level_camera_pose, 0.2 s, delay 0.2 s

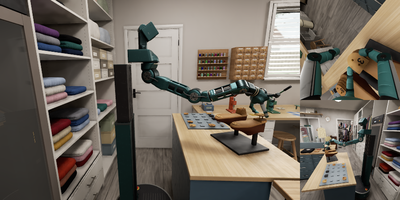R 698 284 906, 50 86 10, -86 51 -6, 61, tips 0 -39 153, 30 18 151, -37 21 153. Base. Camera 1433, 0 21 98, 100 2 0
R674571477550586510414551494061t500500500i500500500m500500500 B500500500

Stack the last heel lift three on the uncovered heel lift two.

R674577477550586510414551494046i494495498m508497499
